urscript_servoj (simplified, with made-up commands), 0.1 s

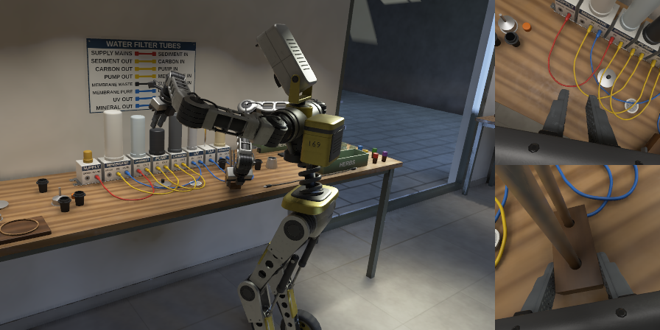R joints 87 -11 -127 106 -112 100 -9, 327 -47 37, 48 -52 -71, -73 -69 1, 50. L joints 115 57 -98 102 -91 76 -144, 525 253 325, 48 -9 -87, -18 -98 0, 24. Torso joints 423. Base. Camera -551 1558 727, 43 -85 -31, -88 -47 7
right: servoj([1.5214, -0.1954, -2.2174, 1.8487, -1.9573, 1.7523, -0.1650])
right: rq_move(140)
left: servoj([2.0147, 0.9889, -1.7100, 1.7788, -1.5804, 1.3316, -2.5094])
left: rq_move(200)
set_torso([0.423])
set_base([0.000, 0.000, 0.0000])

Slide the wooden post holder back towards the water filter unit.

right: servoj([1.5301, -0.2279, -2.2280, 1.8138, -2.0092, 1.7144, -0.2566])
right: rq_move(154)
left: servoj([2.0141, 0.9896, -1.7105, 1.7800, -1.5811, 1.3309, -2.5086])
set_base([0.000, 0.000, -0.0001])
